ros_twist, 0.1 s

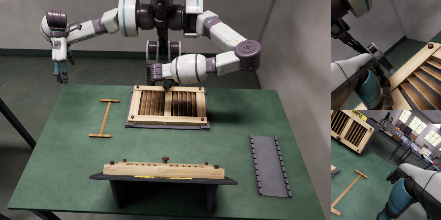R 502 -460 279, 0 0 -100, 100 0 0, 119, tips 21 -14 152, 30 130 154, 6 130 155. L 366 51 50, -4 1 -100, 98 -21 -4, 12, tips 27 -36 133, 26 -80 135, 9 -55 78. Base. Camera 1401 80 1055, -64 -3 -76, -4 100 0

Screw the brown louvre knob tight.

right_twist: {linear: {x: 0.000, y: 0.000, z: 0.000}, angular: {x: 0.00, y: 0.00, z: 0.00}}
right_gripper: {position: 0.119}
right_thumb: {thumb_x: 0.000, thumb_y: 0.000, thumb_z: 0.000}
right_index: {index_x: 0.000, index_y: 0.000, index_z: 0.000}
right_middle: {middle_x: 0.000, middle_y: 0.000, middle_z: 0.000}
left_twist: {linear: {x: 0.000, y: 0.000, z: 0.000}, angular: {x: 0.00, y: 0.05, z: -0.22}}
left_gripper: {position: 0.000}
left_thumb: {thumb_x: 0.000, thumb_y: 0.000, thumb_z: 0.000}
left_index: {index_x: 0.000, index_y: 0.000, index_z: 0.000}
left_middle: {middle_x: 0.000, middle_y: 0.000, middle_z: 0.000}
cmd_vel: {linear: {x: 0.000, y: 0.000}, angular: {z: 0.00}}
